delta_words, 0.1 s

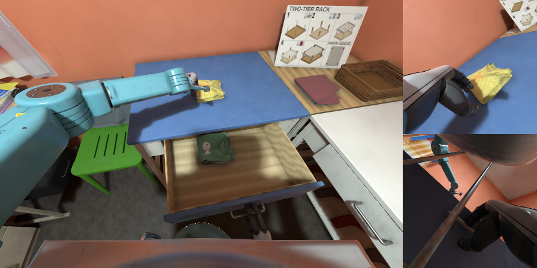R 168 590 71, -18 34 92, -6 -94 33, 42, tips 15 18 124, 21 74 125, 4 75 125. L -24 432 528, 21 95 22, 3 22 -98, 40, tips 15 -19 125, 21 -74 125, 4 -74 125. Base. Head 0 55. Camera 1289, 0 82 57, 100 0 0

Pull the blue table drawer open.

R right 2 up 3 near 9 open 1t500500500i500503500m500500500 L right 0 open 1t500500500m500500500 B500500500
